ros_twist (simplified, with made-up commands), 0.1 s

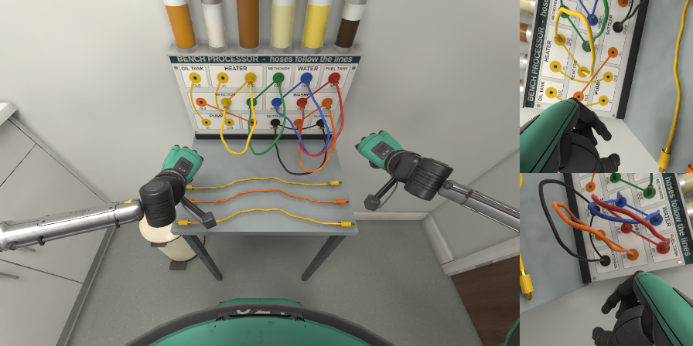R 507 -303 110, 51 -35 -79, 77 59 24, 10, tips 15 29 124, 15 64 125, 6 43 74, -10 40 66, -22 39 60. L 460 203 111, 47 46 -76, -85 47 -24, 10, tips 15 -29 124, 15 -65 126, 7 -43 74, -10 -40 66, -21 -39 60. Base. Head 0 50. Camera 102 0 578, 59 0 -80, 0 -100 0

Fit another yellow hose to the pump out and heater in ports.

right_twist: {linear: {x: -0.043, y: 0.039, z: -0.045}, angular: {x: -0.18, y: 0.11, z: -0.59}}
right_gripper: {position: 0.010}
right_thumb: {thumb_x: 0.000, thumb_y: 0.000, thumb_z: 0.000}
right_index: {index_x: 0.000, index_y: 0.000, index_z: 0.000}
right_middle: {middle_x: 0.000, middle_y: 0.000, middle_z: 0.000}
right_ring: {ring_x: 0.000, ring_y: 0.000, ring_z: 0.000}
right_little: {little_x: 0.000, little_y: 0.000, little_z: 0.000}
left_twist: {linear: {x: -0.002, y: 0.012, z: -0.042}, angular: {x: 0.13, y: 0.11, z: 0.49}}
left_gripper: {position: 0.009}
left_thumb: {thumb_x: 0.000, thumb_y: 0.000, thumb_z: 0.000}
left_index: {index_x: 0.000, index_y: 0.000, index_z: 0.000}
left_middle: {middle_x: 0.000, middle_y: 0.000, middle_z: 0.000}
left_ring: {ring_x: 0.000, ring_y: 0.000, ring_z: 0.000}
left_little: {little_x: 0.000, little_y: 0.000, little_z: 0.000}
cmd_vel: {linear: {x: 0.000, y: 0.000}, angular: {z: 0.00}}
head: {pan: 0.00, tilt: 0.00}
